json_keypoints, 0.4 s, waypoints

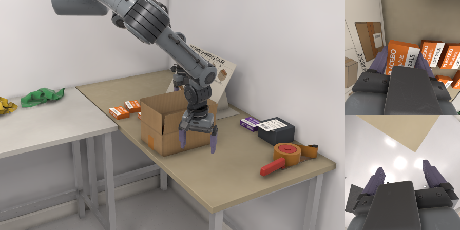R 395 -306 223, 4 13 -99, 95 -32 0, 94. L 370 440 92, 6 -8 -99, -93 -37 -2, 65. Base. Camera 305 -1720 972, 0 91 -41, 100 0 1
{"right": {"points": [390.4, -321.6, 342.2, 341.5, -287.1, 223.6, 449.4, -323.9, 223.2]}, "left": {"points": [363.3, 450.2, 211.0, 330.5, 424.5, 90.7, 409.7, 455.6, 92.6]}, "base": [0.0, 0.0, 0.000]}

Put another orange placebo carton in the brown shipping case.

{"right": {"points": [390.3, -322.0, 342.2, 341.5, -287.7, 223.5, 449.4, -324.6, 223.2]}, "left": {"points": [349.8, 364.8, 341.8, 342.2, 348.2, 216.0, 418.7, 376.0, 235.6]}, "base": [-0.1, -0.1, 0.000]}
